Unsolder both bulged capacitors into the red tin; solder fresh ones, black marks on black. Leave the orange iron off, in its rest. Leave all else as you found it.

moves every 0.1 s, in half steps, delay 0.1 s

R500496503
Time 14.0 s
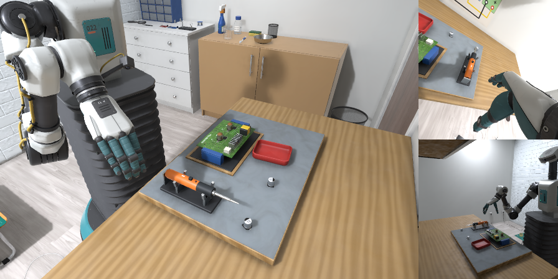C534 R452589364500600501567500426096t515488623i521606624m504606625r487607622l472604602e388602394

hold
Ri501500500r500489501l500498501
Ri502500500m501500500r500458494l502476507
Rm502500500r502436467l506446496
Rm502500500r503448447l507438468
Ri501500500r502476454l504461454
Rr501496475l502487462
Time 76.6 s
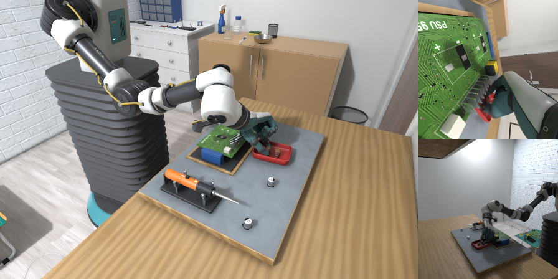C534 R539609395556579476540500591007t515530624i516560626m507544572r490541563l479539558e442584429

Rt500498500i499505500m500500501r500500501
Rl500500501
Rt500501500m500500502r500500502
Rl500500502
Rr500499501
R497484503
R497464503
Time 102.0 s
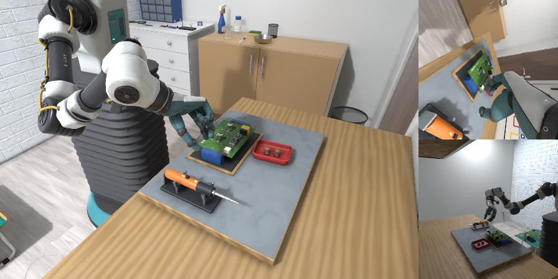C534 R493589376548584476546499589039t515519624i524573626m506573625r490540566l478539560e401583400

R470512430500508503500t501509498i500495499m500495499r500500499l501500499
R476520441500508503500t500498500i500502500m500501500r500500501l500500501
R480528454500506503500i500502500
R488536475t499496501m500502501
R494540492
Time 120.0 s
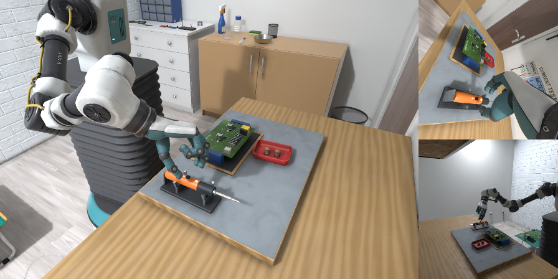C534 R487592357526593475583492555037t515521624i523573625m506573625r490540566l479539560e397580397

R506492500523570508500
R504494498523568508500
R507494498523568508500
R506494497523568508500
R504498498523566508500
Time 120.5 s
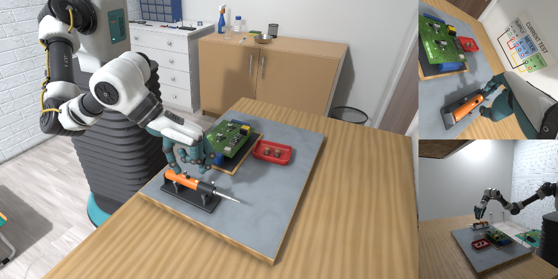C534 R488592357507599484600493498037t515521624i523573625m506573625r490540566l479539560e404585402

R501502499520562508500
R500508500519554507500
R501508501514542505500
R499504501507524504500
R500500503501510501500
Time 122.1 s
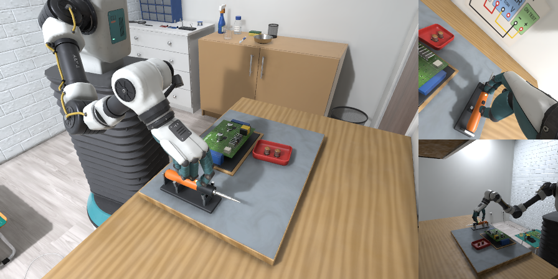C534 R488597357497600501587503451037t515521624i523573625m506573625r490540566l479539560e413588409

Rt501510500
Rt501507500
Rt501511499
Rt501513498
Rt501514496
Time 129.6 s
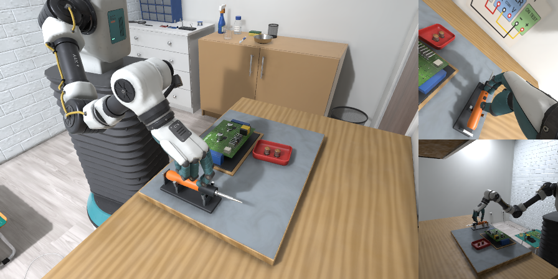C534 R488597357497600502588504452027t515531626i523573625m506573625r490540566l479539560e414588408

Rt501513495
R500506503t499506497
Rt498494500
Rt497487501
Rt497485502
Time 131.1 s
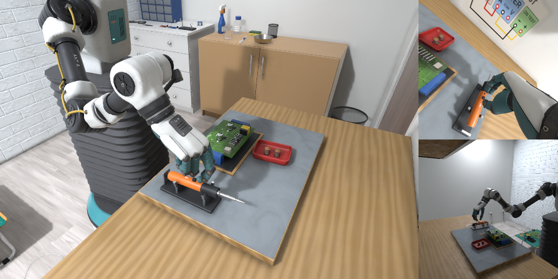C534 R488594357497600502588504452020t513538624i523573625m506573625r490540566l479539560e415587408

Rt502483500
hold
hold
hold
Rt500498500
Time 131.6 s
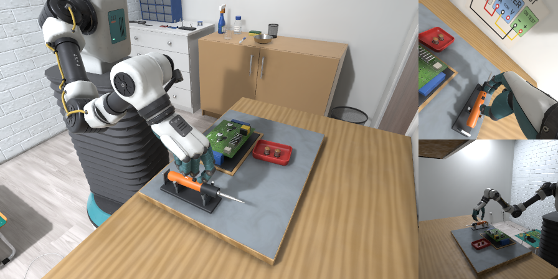C534 R489594357497600502588504452035t515523625i523573625m506573625r490540566l479539560e415587408

hold
hold
R507506498
R514514494500498500500
R513516495
R503510500500500500500
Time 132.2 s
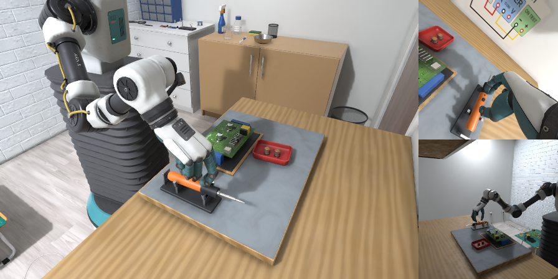C534 R490596355497600502588504453037t515521625i523573625m506573625r490540566l479539560e416587408

R495504506499504499500
R487502507500508500500
R486502509500508500500
R487502507500508503500i500498500
R492502506i500497500
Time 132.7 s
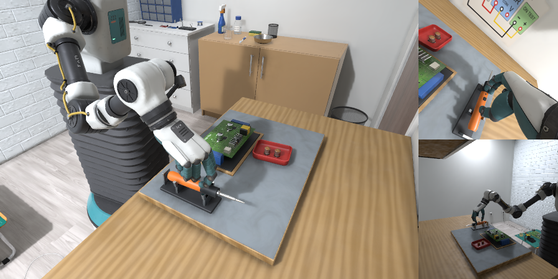C534 R489597356498600502586503449038t515521625i524575625m506573625r490540566l479539560e415588409

Ri500496500
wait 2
Ri500497500
R496492504t500488500i500510500m500512500
R496476504t500477500i500524500m500523501
R492452512500500497500i500528499m500521500
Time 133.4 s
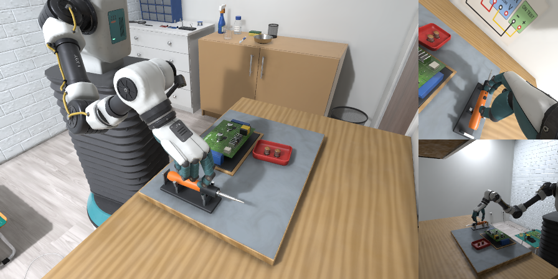C534 R488597356497600501585503448040t515519625i524574626m506575625r490540566l479539560e414588409

R481430526497498494500i499515499
R462422546493496487500i499502499
R443430570490494482500i500497500
R438446577490492482500
R445458569492492485500
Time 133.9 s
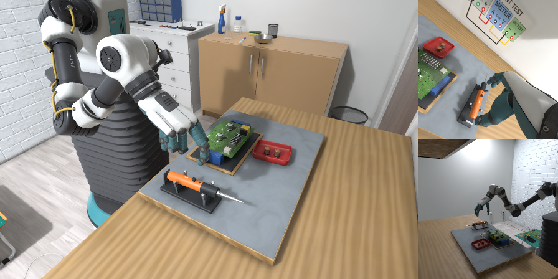C534 R483583364504600497586495450083t515498625i523597625m506596625r490540566l479539560e404587404

R465472549495494490500
R485486527
hold
hold
hold
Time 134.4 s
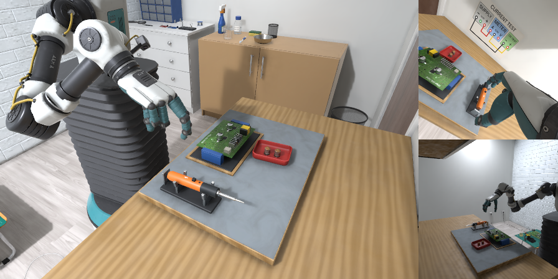C534 R475578373512599493587486453083t515498625i524596625m506596625r490540566l479539560e385582398

hold
R497496503
hold
hold
hold
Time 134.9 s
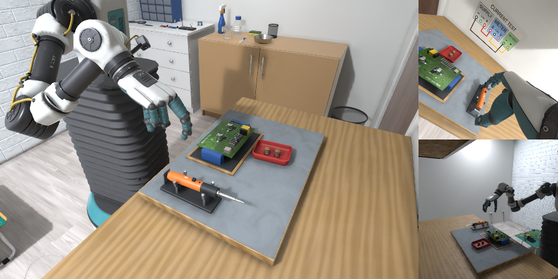C534 R475578373512599493587486454083t515498625i524596625m506596625r490540566l479539560e385582398

hold
hold
hold
hold
hold
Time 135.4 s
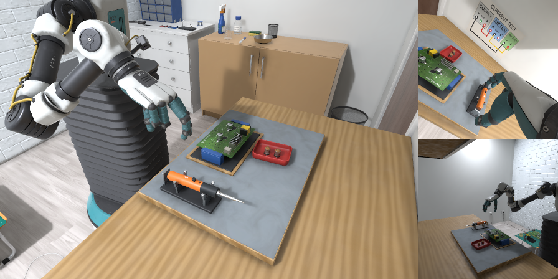C534 R475578373512599493587486453083t515498625i524596625m506596625r490540566l479539560e385582398

hold
hold
hold
hold
hold
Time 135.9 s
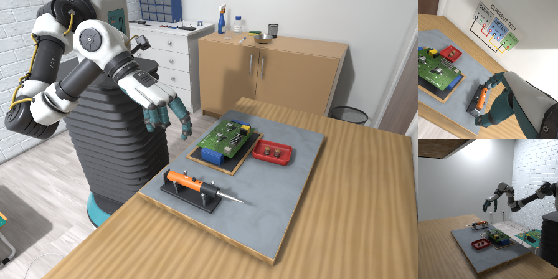C534 R475578373512599493587486453083t515498625i524596625m506596625r490540566l479539560e385582398

done
